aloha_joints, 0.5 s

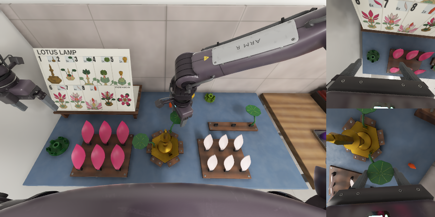R joints 120 16 -129 110 -54 16 -114, 438 -67 127, 4 -1 -100, 92 39 3, 72. L joints -13 122 3 102 -72 28 111, 416 474 231, 0 0 -100, 0 -100 0, 110. Torso joints 718. Base. Head 0 54. Camera 128 3 627, 58 0 -81, 0 -100 0
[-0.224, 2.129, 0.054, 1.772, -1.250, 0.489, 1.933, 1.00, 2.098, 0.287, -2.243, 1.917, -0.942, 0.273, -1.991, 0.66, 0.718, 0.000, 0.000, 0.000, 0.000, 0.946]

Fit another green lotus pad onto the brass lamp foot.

[-0.223, 2.129, 0.054, 1.772, -1.251, 0.490, 1.933, 1.00, 2.088, 0.243, -2.276, 1.903, -0.896, 0.265, -2.067, 0.57, 0.717, 0.000, 0.000, 0.000, 0.002, 0.946]
